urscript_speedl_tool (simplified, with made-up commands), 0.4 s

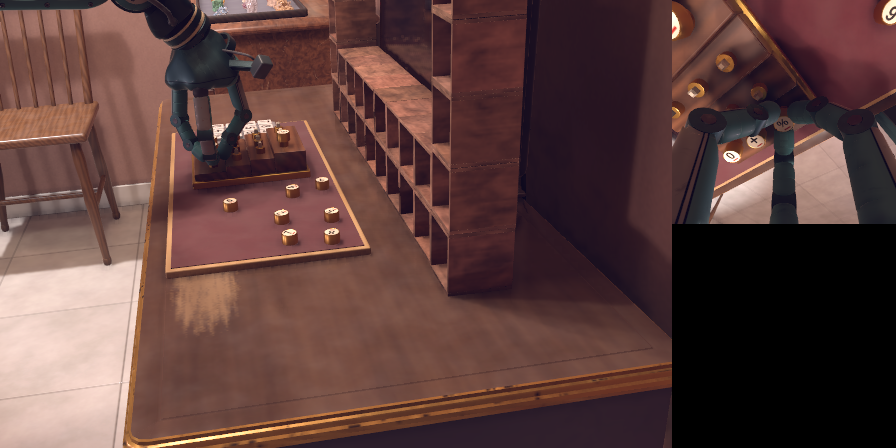R -179 334 998, 1 100 1, -85 1 -53, 11, tips 0 -13 150, 11 6 150, -14 8 151. Base. Camera 1143, -2 41 91, 100 5 0

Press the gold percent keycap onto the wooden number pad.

speedl(in_tool([-0.001, -0.001, -0.019, 0.00, 0.00, 0.00]), a=5)
rq_move(223)
set_thumb([0.000, 0.000, 0.000])
set_index([0.000, 0.000, 0.000])
set_middle([0.000, 0.000, 0.000])
set_base([0.000, 0.000, 0.000])
